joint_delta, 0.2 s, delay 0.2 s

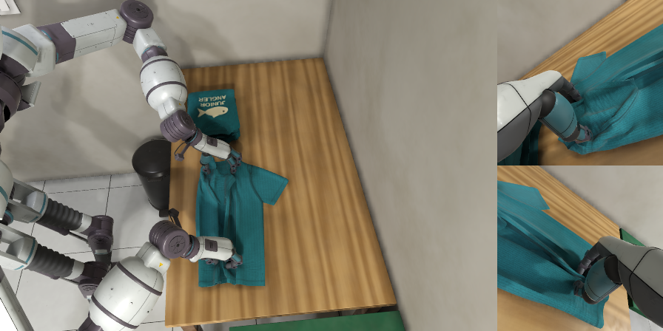R joints 39 46 -35 124 21 -80 49, 597 -213 20, -3 0 -100, 100 -2 -3, 17, tips 23 46 149, 29 79 152, 6 87 152. L joints 90 51 -97 122 26 -71 86, 612 135 23, -2 -1 -100, -100 -1 2, 74, tips 22 -17 155, 29 -107 157, 6 -116 155. Torso joints 473. Base. Camera 684 -688 1181, 2 58 -81, 100 -9 -3

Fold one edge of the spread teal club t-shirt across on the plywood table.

R500501501502501498500506t498491504i500501501m500494501 L495501499506494495504471t500489497i500515497m500518499 B500500500
